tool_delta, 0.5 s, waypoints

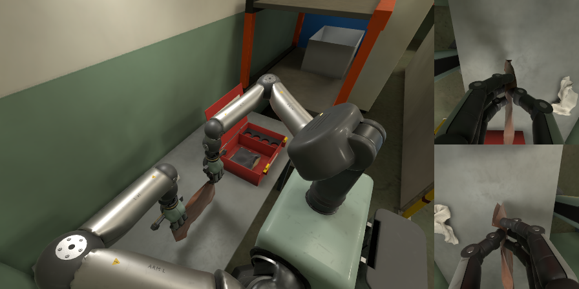R -25 782 594, 0 100 0, 82 0 -57, 1, tips 0 -11 145, 23 -2 144, 0 8 148, -23 -1 146. L -171 781 377, -1 100 1, -81 -1 59, 0, tips 0 10 144, 23 3 144, 0 -8 148, -23 2 145. Base. Camera 1016, -1 69 73, 100 1 0

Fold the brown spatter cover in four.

R501483464500500500499t500516492i500499500m500488495r500494497 L500517464500500500501t500488494i500500500m500511495r500504498 B500500500
